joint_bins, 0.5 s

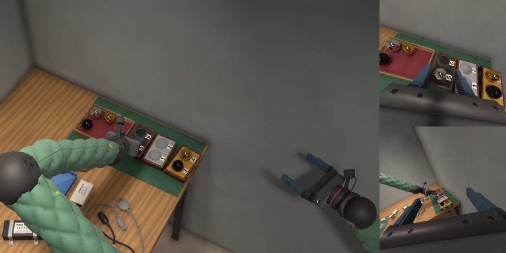R joints 52 23 -23 139 -119 69 28, 577 13 334, 45 89 -9, 88 -46 -13, 110. L joints -7 135 -23 127 1 -13 -52, 664 553 89, 76 -4 -65, -5 -100 0, 58. Torso joints 449. Camera -351 174 1681, 58 11 -81, 30 -95 9

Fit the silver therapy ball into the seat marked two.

128 128 128 128 128 128 128 255 121 124 131 127 127 123 128 134 128
